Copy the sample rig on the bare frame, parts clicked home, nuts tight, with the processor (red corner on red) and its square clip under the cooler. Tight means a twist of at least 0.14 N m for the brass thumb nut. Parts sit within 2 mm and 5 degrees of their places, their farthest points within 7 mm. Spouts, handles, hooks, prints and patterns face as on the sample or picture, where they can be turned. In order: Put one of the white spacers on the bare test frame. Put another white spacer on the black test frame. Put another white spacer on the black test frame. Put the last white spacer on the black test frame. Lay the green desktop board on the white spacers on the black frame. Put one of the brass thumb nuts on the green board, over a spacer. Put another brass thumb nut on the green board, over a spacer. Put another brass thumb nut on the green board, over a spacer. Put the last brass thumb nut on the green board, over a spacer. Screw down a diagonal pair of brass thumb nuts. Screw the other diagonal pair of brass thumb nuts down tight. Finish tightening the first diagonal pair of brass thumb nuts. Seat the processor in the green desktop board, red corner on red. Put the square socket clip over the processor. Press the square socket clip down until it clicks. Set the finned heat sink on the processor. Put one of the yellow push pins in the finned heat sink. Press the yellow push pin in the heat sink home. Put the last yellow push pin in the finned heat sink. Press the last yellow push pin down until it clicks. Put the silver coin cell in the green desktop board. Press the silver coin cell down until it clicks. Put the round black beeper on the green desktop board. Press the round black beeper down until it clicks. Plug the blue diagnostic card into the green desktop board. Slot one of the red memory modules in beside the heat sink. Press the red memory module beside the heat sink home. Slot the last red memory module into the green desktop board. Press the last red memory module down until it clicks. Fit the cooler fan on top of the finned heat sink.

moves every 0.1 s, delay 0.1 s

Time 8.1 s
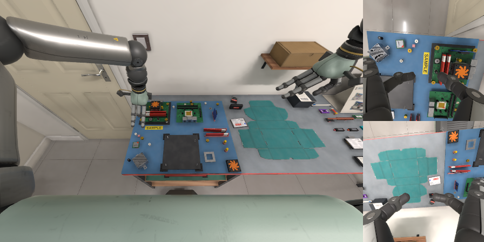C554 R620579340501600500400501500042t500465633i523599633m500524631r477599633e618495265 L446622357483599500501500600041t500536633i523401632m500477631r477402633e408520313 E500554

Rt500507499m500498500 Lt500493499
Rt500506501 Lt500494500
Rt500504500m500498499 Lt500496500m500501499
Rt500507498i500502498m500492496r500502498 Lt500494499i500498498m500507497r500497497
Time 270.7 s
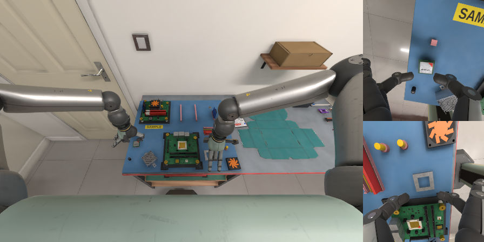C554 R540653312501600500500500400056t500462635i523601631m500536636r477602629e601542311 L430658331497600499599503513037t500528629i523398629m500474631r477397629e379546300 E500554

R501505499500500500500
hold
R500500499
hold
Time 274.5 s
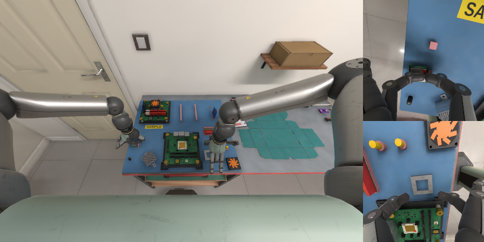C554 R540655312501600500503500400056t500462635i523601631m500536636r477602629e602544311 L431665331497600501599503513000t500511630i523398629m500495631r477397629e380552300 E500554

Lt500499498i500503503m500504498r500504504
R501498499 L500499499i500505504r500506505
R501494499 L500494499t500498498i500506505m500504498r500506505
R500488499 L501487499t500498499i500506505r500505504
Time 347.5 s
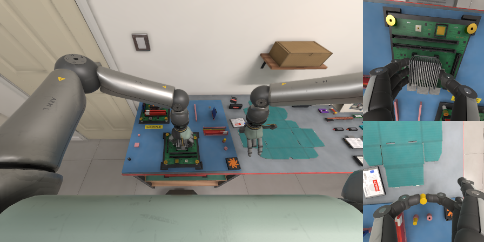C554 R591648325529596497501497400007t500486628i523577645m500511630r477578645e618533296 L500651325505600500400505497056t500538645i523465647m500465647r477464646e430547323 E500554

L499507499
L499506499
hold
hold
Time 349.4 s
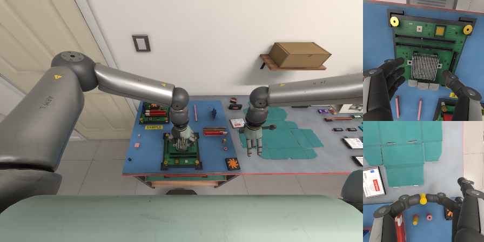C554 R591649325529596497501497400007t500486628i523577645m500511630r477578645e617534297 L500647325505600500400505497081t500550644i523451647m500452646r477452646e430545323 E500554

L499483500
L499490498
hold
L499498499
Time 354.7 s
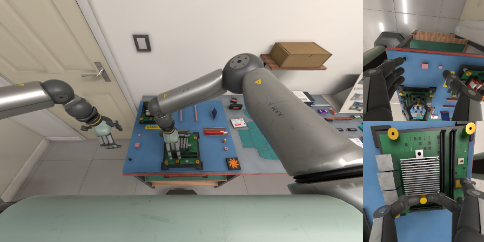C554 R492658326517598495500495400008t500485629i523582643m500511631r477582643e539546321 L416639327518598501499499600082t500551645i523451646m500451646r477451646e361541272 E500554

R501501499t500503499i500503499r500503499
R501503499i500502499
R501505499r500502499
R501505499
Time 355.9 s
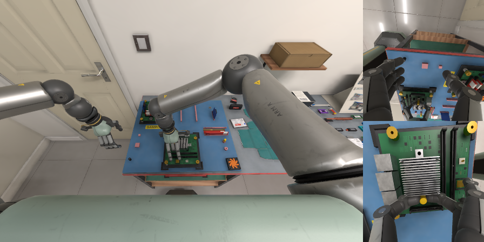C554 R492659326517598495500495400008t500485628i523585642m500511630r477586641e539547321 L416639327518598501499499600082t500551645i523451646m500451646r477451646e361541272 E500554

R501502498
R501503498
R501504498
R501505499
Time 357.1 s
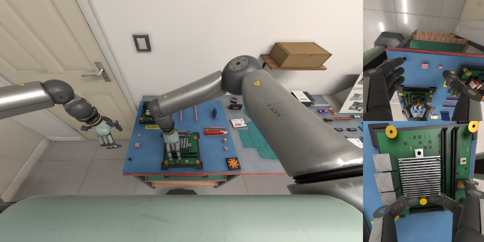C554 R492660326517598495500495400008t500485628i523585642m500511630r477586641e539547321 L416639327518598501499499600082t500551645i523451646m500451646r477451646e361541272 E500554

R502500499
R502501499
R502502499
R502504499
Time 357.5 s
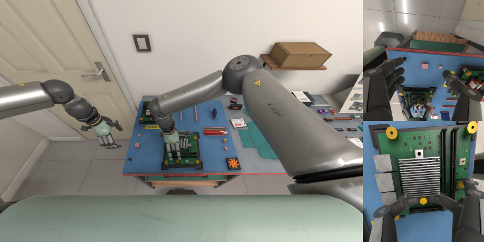C554 R492660326517598495500495400008t500485628i523585642m500511630r477586641e539547321 L416639327518598501499499600082t500551645i523451646m500451646r477451646e361541272 E500554

R502505498
R501505498
hold
hold
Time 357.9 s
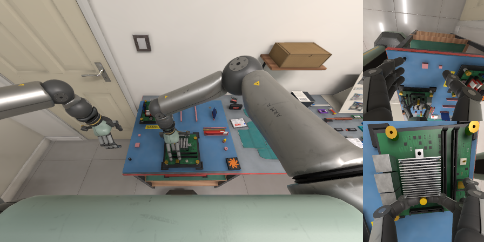C554 R492660326517598495500495400008t500486628i523585642m500511629r477586641e539547322 L416639327518598501499499600082t500551645i523451646m500451646r477451646e361541272 E500554

hold
L506501499500500501500
L512503499
R502504498 L523506498500500503500
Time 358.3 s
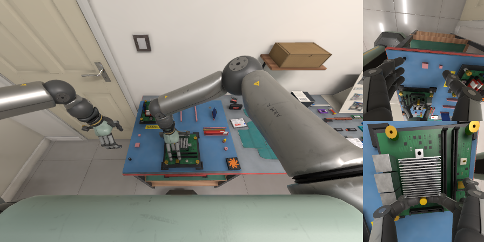C554 R492660326517598495500495400008t500486627i523585642m500511629r477586641e539548322 L418640327517598501499499600082t500551645i523451646m500451646r477451646e361541273 E500554

L532509498500500505500
L544512498500500506500
L549515498500500506500
L548518498500500505500e540502549
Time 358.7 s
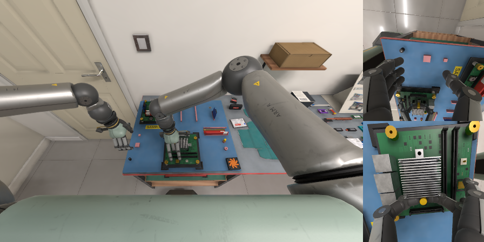C554 R492661326517598495500495400008t500486627i523585642m500511629r477586641e539548322 L433644326510599501499500600082t500551645i523451646m500451646r477451646e368540286 E500554

L540519498500500504500
L525521498
L510522498501500501500
L503517498
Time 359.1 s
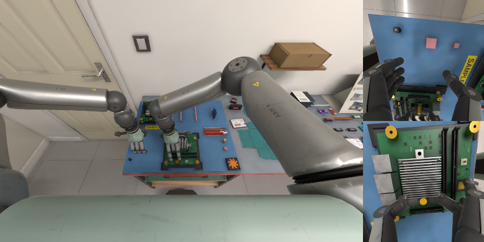C554 R491661326517598495501495400008t500486627i523585642m500511629r477586641e538548321 L446654325505600500499500600082t500551645i523451646m500451646r477451646e382543302 E500554

L501510499
L501504500
hold
hold
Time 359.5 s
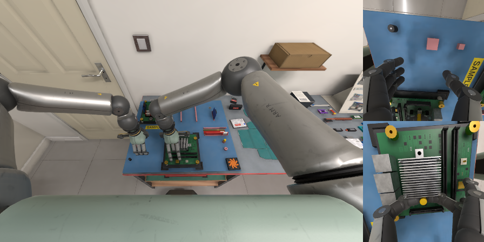C554 R492661326517598495500495400008t500486627i523585642m500511629r477586641e539548321 L447658325505600501499499600082t500551645i523451646m500451646r477451646e384547304 E500554

hold
hold
R501503498
R500503498
hold
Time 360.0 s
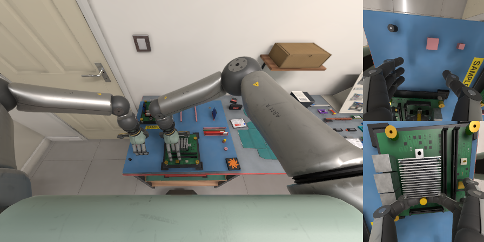C554 R492661326517598495500495400008t500486627i523585642m500511629r477586641e539548321 L447658325505600501499499600082t500551645i523451646m500451646r477451646e384547304 E500554

hold
hold
R501502498
R501501498
R501501498
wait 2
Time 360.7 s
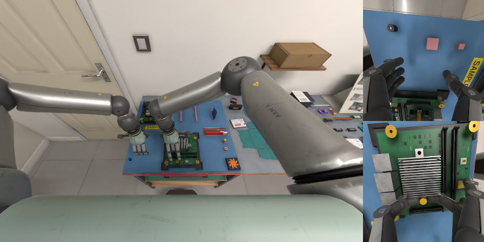C554 R492661326517598495500495400008t500485628i523585642m500511630r477586641e539548321 L447658325505600501499499600082t500551645i523451646m500451646r477451646e384547304 E500554

Rt500501500m500497500
Rt500500499m500499500
Rt500499500m500501500
Rt500499500
Rt500499500m500501500
Rt500498500m500501500
Rt500495501m500504500
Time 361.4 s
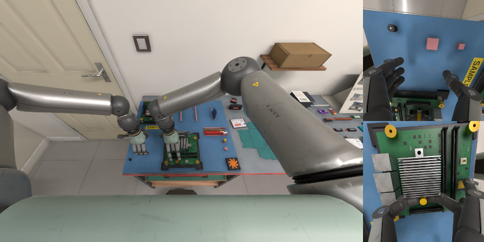C554 R492661326517598495500495400011t500484627i523585642m500512630r477586641e539548321 L447658325505600501499499600082t500551645i523451646m500451646r477451646e384547304 E500554

Rt500495501m500505500
Rt500495501m500503500
Rt500495501
R501497501
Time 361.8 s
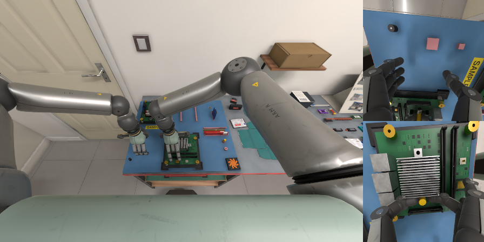C554 R492661325517598495500495400017t500482627i523585642m500516630r477586641e539548321 L447658325505600501499499600082t500551645i523451646m500451646r477451646e384547304 E500554

R501493501
R501488501
R501484499
R501485499t500501500i500507496m500501500r500507496
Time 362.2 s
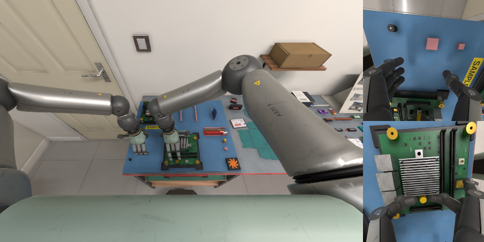C554 R492659326517598495500495400020t500478628i523585642m500516630r477586641e539546321 L447658325505600501499499600082t500551645i523451646m500451646r477451646e384547304 E500554

Rt500502501i500512492r500511493
Ri500513491m500501501r500512492
R501499499i500510492m500501501r500510492
Ri500507494r500507494
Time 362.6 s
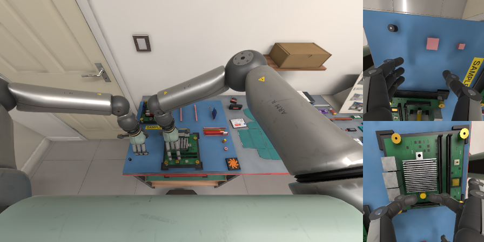C554 R492655326517598495500495400020t500479629i523595635m500517630r477595635e540544321 L447658325505600501499499600082t500551645i523451646m500451646r477451646e384547304 E500554

hold
hold
Rt500504500i500502499m500496500
Rt500505500m500495500r500501499
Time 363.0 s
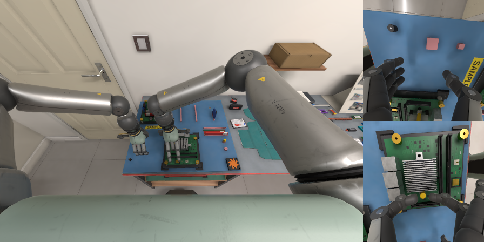C554 R492655326517598495500495400020t500480629i523602630m500518631r477602630e540544321 L447658325505600501499499600082t500551645i523451646m500451646r477451646e384547304 E500554

Rt500505500m500495500
Rt500504500m500495500
Rt500503500m500495500
Rt500503500m500495500
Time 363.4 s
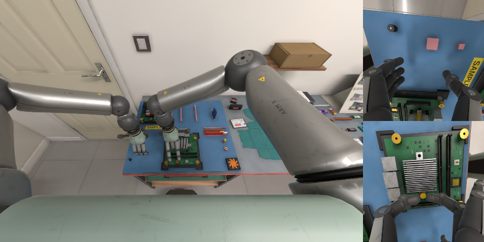C554 R492655326517598495500495400009t500485629i523601630m500512631r477602629e540544321 L447658325505600501499499600082t500551645i523451646m500451646r477451646e384547304 E500554

Rt500504500m500495500
Rt500504500m500495500
Rt500504500m500496500
Rt500505500m500497500
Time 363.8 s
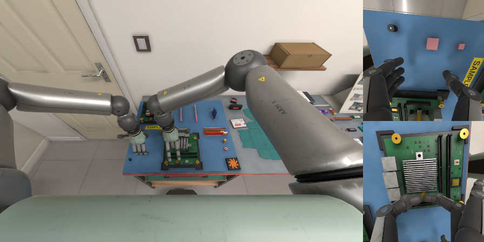C554 R492655326517598495500495400000t500488629i523601631m500506631r477602629e540544321 L447658325505600501499499600082t500551645i523451646m500451646r477451646e384547304 E500554

R501500499501500503500t500505500
R501500499502500507500t500501499m500498499
R501500499502501510500t500502498i500499500m500495497r500497503
R500501499501501511500i500498502r500496504
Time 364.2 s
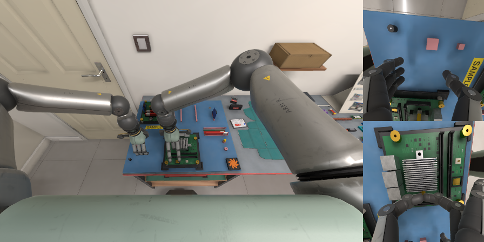C554 R492655326511599497501497400000t500491630i523601631m500506632r477602629e544544322 L447658325505600501499499600082t500551645i523451646m500451646r477451646e384547304 E500554

R500504499501501508500i500497502r500495504
R500508498501500504500i500498501r500494505
R500510498i500499501r500494504
R501512498t500503499m500493497r500494504
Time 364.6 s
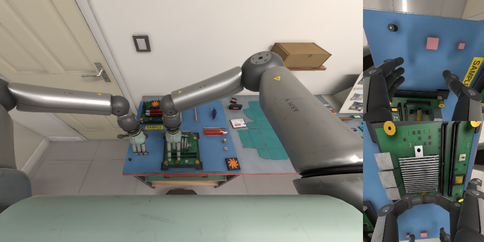C554 R490657326501600498500498400000t500492627i523594636m500505629r477597634e551546323 L446658325505600501499499600082t500551645i523451646m500451646r477451646e384547304 E500554

R502515499t500504499i500499500m500491497r500493505
R503516499i500497502r500493504
R502514498i500496503r500493504
R502513497i500493504r500493504
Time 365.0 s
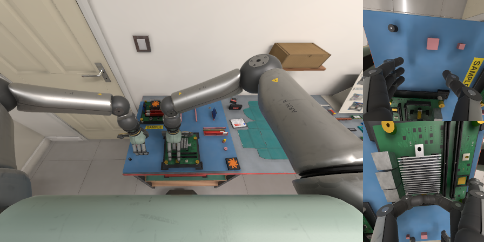C554 R490659327501600499500499400000t500492626i523593637m500504627r477589639e551547324 L446658326505600501499499600082t500551645i523451646m500451646r477451646e384547304 E500554

Ri500494504r500494503
Rr500494503
Ri500495503r500494503
R502509497t500503501i500498501m500494500r500499501
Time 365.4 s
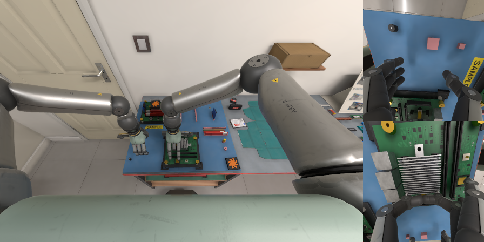C554 R490659327501600499500499400000t500491625i523587641m500504627r477581643e551548324 L446658326505600501499499600082t500551645i523451646m500451646r477451646e384547305 E500554

R502503497t500499502i500506496m500501502r500509496e498500500
R502496497t500494503i500511492m500509503r500515491e499494500
R502490498t500492503i500512492m500512503r500517489
R501484498i500511491r500513491
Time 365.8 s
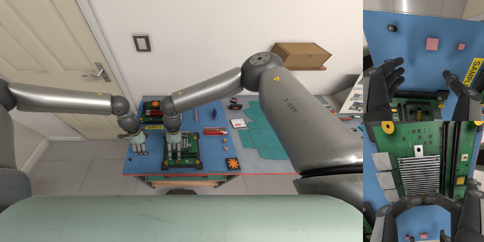C554 R491658325501600498500498400001t500489627i523592638m500508629r477590639e552546323 L447658325505600501499499600082t500551645i523451646m500451646r477451646e384547303 E500554

R501483498i500509493m500505501r500510492
R501488499
R501494500
Rr500504497
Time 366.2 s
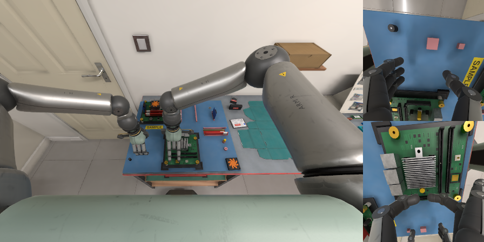C554 R491652326501600498500498400014t500484629i523601631m500515630r477600632e552542323 L447658325505600501499499600082t500551645i523451646m500451646r477451646e384547304 E500554

Rr500503497
Rr500503497
Rr500501499
hold
hold
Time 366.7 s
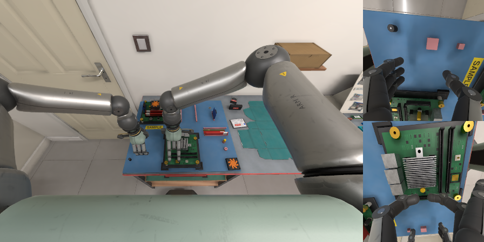C554 R491652326502600498500498400014t500483629i523602629m500515630r477603629e553542323 L447658325505600501499499600082t500551645i523451646m500451646r477451646e384547304 E500554

R501494499t500497500m500504500
R504489499500501500500t500496500
R518489501500505502500
R535493504501510504500
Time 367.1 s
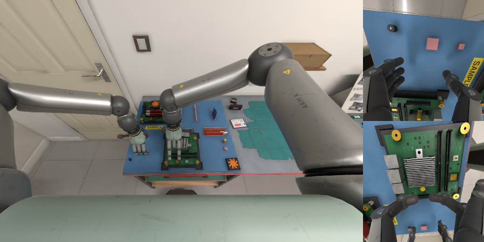C554 R492649325501600498499498400020t500481629i523602629m500518630r477603629e554541323 L447658325505600501499499600082t500551645i523451646m500451646r477451646e384547304 E500554

R552497507502515505500
R561499507502518506500e571499488
R566500507502520506500e575499481
R564499506502519506500e572502474
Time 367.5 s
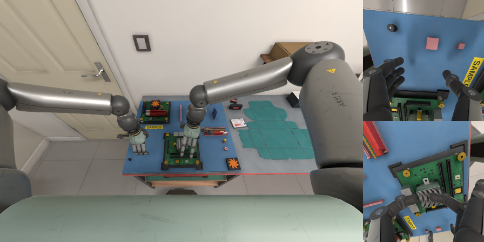C554 R514647328493600501476500403022t500479629i523602629m500519630r477603629e578539320 L447658325505600501499499600082t500551645i523451646m500451646r477451646e384546303 E500554

R565499507503520506500e572504466
R564500507504519506500e568505459
R564499507505519505500e562506454
R563500506504519505500e554506451
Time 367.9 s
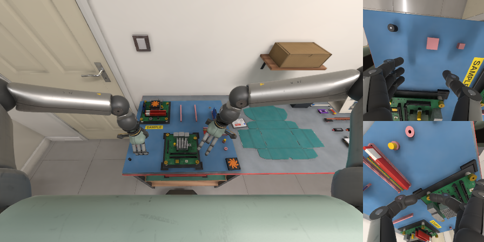C554 R541648331485598510449501414022t500479629i523602629m500519630r477603629e609540305 L446658325505600501499499600082t500551645i523451646m500451646r477451646e384547303 E500554

R557504506504517504500e543510454
R547508505504515503500e534520459
R530516503
R513522501501503500500
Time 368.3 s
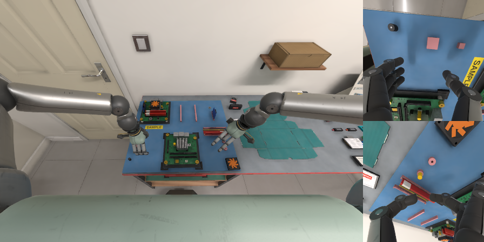C554 R564651334483597519430502429022t500479629i523602629m500519630r477603629e629546285 L446658326505600501499499600082t500551645i523451646m500451646r477451646e383547304 E500554

R503521500
R499512500
R499505499
hold
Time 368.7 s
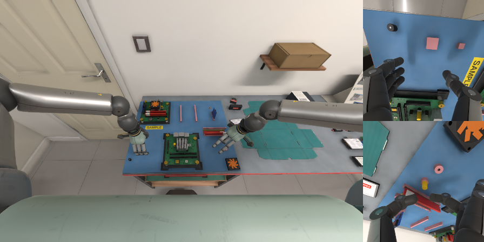C554 R566659334484597519429502429022t500479629i523602629m500519630r477603629e630551283 L446659325505600501499499600082t500551645i523451646m500451646r477451646e384547304 E500554

hold
hold
hold
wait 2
R498499500
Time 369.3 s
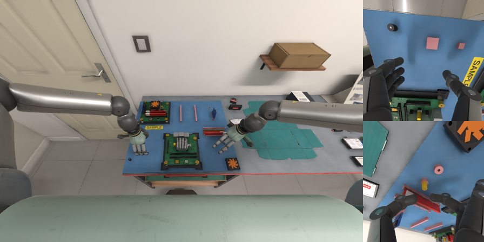C554 R565659334484597519429502429022t500479629i523602629m500519630r477603629e630551284 L446659325505600501499499600082t500551645i523451646m500451646r477451646e384547304 E500554

hold
R498499499
hold
hold
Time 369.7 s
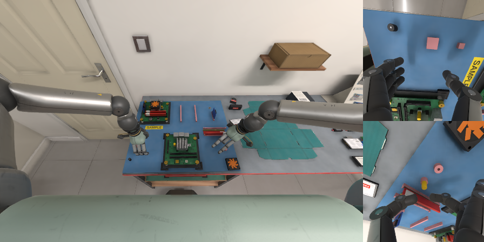C554 R565659334484597519429502429022t500479629i523602629m500519630r477603629e630551284 L446659325505600501499499600082t500551645i523451646m500451646r477451646e384547304 E500554

R499504498e499507501
R498509497499500501500e498507503
R498513496e497507504
R499513498499499500500e495507506
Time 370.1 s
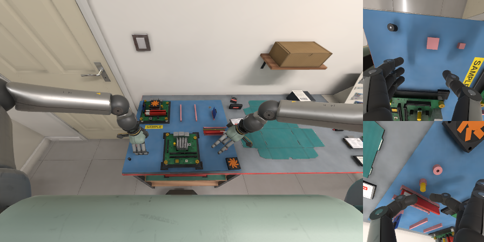C554 R564659334483597518429501429022t500479629i523602629m500519630r477603629e630551284 L446657325505600501499499600082t500551645i523451646m500451646r477451646e383546304 E500554

R499513498e497508505
R499510499500500500500e496505505
hold
hold
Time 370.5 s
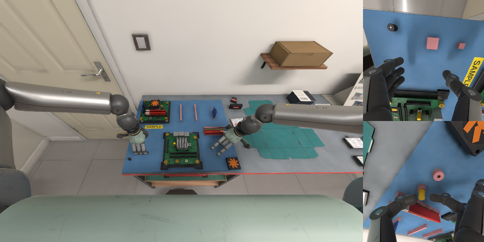C554 R564665333483597517430500429022t500479629i523602629m500519630r477603629e628554286 L446657325505600501499499600082t500551645i523451646m500451646r477451646e383546303 E500554

R500500498
hold
hold
hold
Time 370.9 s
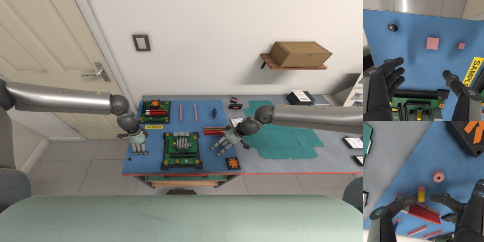C554 R564665333483597518430500429022t500479629i523602629m500519630r477603629e628554286 L446657325505600501499499600082t500551645i523451646m500451646r477451646e383546304 E500554

Rt500504500m500497500
Rt500506500m500495500
hold
Rt500504500m500495500
Rt500503500m500495500
Rt500497500m500495500
